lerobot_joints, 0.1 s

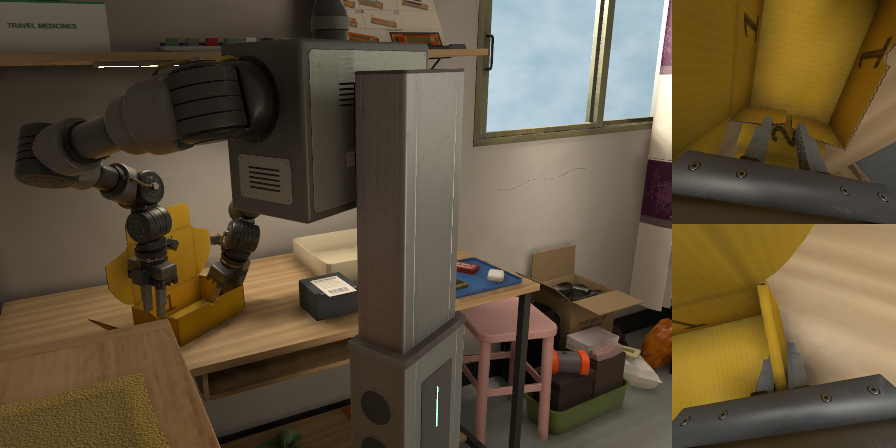R joints 62 16 -106 87 -43 -49 137, 528 -83 21, 47 7 -88, 16 -99 0, 9. L joints 77 16 -112 92 -64 -18 85, 487 132 77, 9 1 -100, -98 -16 -9, 32. Torso joints 820. Base. Camera -579 758 593, 61 -74 -27, -78 -63 -3
{"right_j1.pos": 61.9, "right_j2.pos": 16.1, "right_j3.pos": -106.2, "right_j4.pos": 87.3, "right_j5.pos": -43.3, "right_j6.pos": -48.7, "right_j7.pos": 137.1, "right_grip.pos": 8, "left_j1.pos": 77.2, "left_j2.pos": 15.9, "left_j3.pos": -112.2, "left_j4.pos": 92.1, "left_j5.pos": -64.0, "left_j6.pos": -18.1, "left_j7.pos": 84.8, "left_grip.pos": 29, "t1.pos": 820.3, "forward.pos": 0.0, "left.pos": 0.0, "turn_left.pos": 0.0}

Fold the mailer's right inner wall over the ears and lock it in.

{"right_j1.pos": 61.2, "right_j2.pos": 15.9, "right_j3.pos": -107.7, "right_j4.pos": 85.1, "right_j5.pos": -39.6, "right_j6.pos": -47.1, "right_j7.pos": 134.2, "right_grip.pos": 8, "left_j1.pos": 76.5, "left_j2.pos": 15.7, "left_j3.pos": -112.5, "left_j4.pos": 90.5, "left_j5.pos": -63.4, "left_j6.pos": -17.3, "left_j7.pos": 83.5, "left_grip.pos": 30, "t1.pos": 818.7, "forward.pos": 0.0, "left.pos": 0.0, "turn_left.pos": 0.0}
